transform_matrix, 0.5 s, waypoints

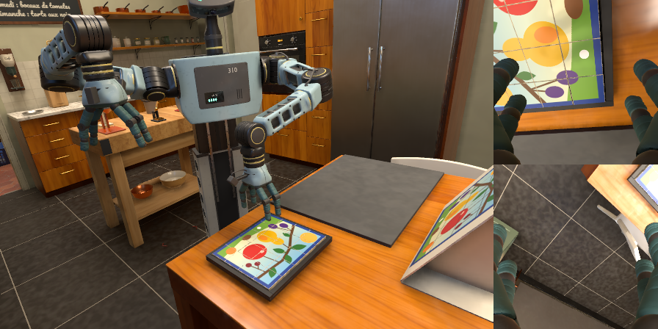R 452 -362 366, -1 0 -100, 43 91 0, 112, tips 19 -66 131, 19 66 131, -19 66 131, -19 -66 131. L 454 -31 100, 5 3 -100, -96 -26 -6, 96, tips 19 56 131, 19 -56 131, -19 -56 131, -19 56 131. Base. Camera 1146 -302 526, -88 31 -36, 36 93 -9
right matrix: -0.905 0.425 -0.005 0.452 0.425 0.905 0.002 -0.362 0.005 -0.001 -1.000 0.366; gripper: 0.112; thumb: 0.019 -0.066 0.131; index: 0.019 0.066 0.131; middle: -0.019 0.066 0.131; ring: -0.019 -0.066 0.131
left matrix: 0.266 -0.963 0.052 0.454 -0.964 -0.264 0.030 -0.031 -0.015 -0.058 -0.998 0.100; gripper: 0.096; thumb: 0.019 0.056 0.131; index: 0.019 -0.056 0.131; middle: -0.019 -0.056 0.131; ring: -0.019 0.056 0.131
base: 0.000 0.000 0.000

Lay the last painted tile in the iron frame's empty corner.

right matrix: -0.905 0.425 -0.006 0.452 0.425 0.905 0.003 -0.363 0.006 0.000 -1.000 0.366
left matrix: -0.065 -0.998 0.002 0.496 -0.998 0.065 0.003 -0.102 -0.003 -0.002 -1.000 0.149
